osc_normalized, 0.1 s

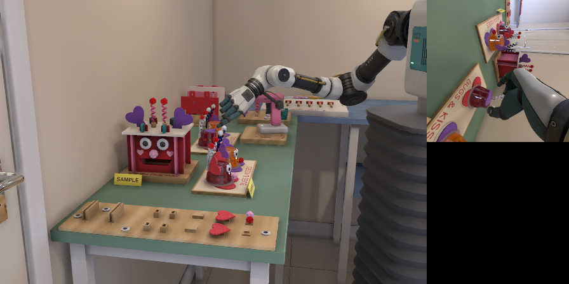R 524 -371 94, 71 -24 -67, 32 95 1, 37, tips 15 11 124, 15 83 126, 6 44 74, -10 40 66, -22 39 60. Base. Camera 774 1088 434, -14 -95 -27, -99 15 0

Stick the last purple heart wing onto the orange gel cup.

[0.034, -0.012, -0.031, 0.000, 0.000, 0.000, 0.23, 0.000, 0.000, 0.000, 0.000, 0.000, 0.000, 0.000, 0.000, 0.000, 0.000, 0.000, 0.000, 0.000, 0.000, 0.000, 0.000, 0.000, 0.000]
